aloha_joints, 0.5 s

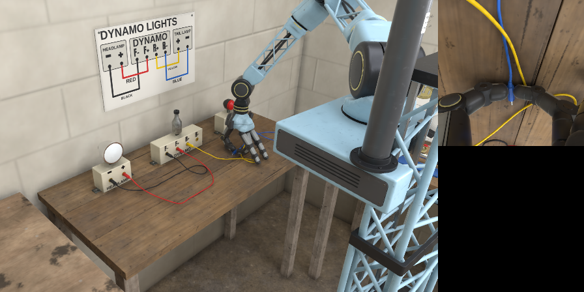R joints 41 74 37 100 -67 34 -157, 662 -110 853, -4 10 -99, -97 -22 1, 6, tips 0 -16 157, 30 124 158, 0 14 160, -30 124 157. Torso joints 754. Base. Camera -369 865 1692, 66 -56 -50, -64 -77 3
[0.723, 1.298, 0.641, 1.752, -1.176, 0.593, -2.733, 0.04, 0.000, -0.016, 0.157, 0.030, 0.124, 0.158, 0.000, 0.014, 0.160, -0.030, 0.124, 0.157, 0.754, 0.000, 0.000, 0.000]

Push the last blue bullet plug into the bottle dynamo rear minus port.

[0.722, 1.268, 0.681, 1.744, -1.085, 0.683, -2.655, 0.00, 0.000, 0.002, 0.146, 0.030, 0.111, 0.168, 0.000, -0.015, 0.140, -0.030, 0.110, 0.169, 0.754, 0.000, 0.000, 0.000]
